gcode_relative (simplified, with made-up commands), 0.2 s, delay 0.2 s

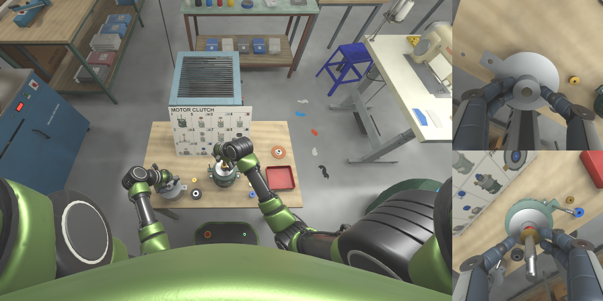R 430 12 924, 0 0 -100, -57 -82 0, 38, tips 0 -28 145, 12 27 146, -12 27 147. L 347 282 830, -1 0 -100, 50 -87 0, 36, tips 0 27 145, 12 -27 147, -12 -26 147. Base. Head 0 63. Camera 95 1 1714, 45 0 -89, 0 -100 0

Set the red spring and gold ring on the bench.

T1 G91 G1 X-0.1 Y0.4 Z-0.9 A0.0 B0.0 C0.0 S27.1
T1 M100 (thumb) 0.0 2.3 -0.6
T1 M100 (index) 0.0 -3.1 -0.5
T1 M100 (middle) 0.0 -2.1 0.0
T2 G91 G1 X0.4 Y-1.6 Z27.6 A0.0 B0.0 C0.5 S52.4
T2 M100 (thumb) 0.0 2.5 1.0
T2 M100 (index) 0.0 -1.8 0.0
T2 M100 (middle) 0.0 -2.3 0.0
